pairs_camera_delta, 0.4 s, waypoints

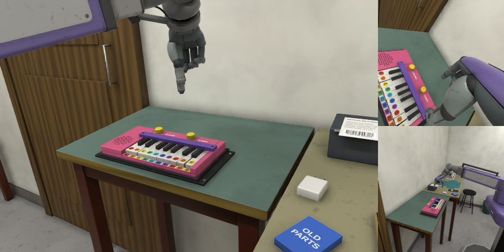R -15 -99 665, 7 93 37, 2 -37 93, 43, tips 15 5 122, 15 89 122, 7 36 87, -9 31 78, -18 32 70. Base. Camera 1214, -7 -93 -37

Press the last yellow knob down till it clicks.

done
